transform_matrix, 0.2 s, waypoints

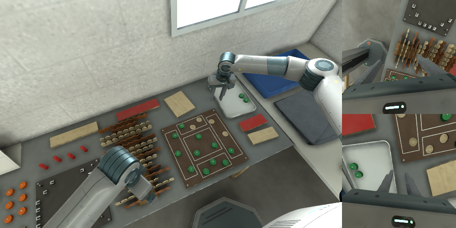R 712 -170 61, 0 1 -100, 36 93 0, 42. L 404 361 218, 0 0 -100, 90 43 0, 128. Base. Camera 245 292 880, 50 -19 -85, -41 -91 -3
right matrix: -0.933 0.359 -0.004 0.712 0.359 0.933 0.006 -0.170 0.006 0.004 -1.000 0.061; gripper: 0.042
left matrix: -0.427 0.904 0.001 0.404 0.904 0.427 0.000 0.361 -0.001 0.001 -1.000 0.218; gripper: 0.128
base: 0.000 0.000 0.000

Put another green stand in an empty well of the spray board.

right matrix: -0.940 0.341 0.003 0.755 0.341 0.940 0.001 -0.222 -0.003 0.002 -1.000 0.061
left matrix: -0.427 0.904 0.001 0.405 0.904 0.427 -0.001 0.360 -0.001 0.001 -1.000 0.218
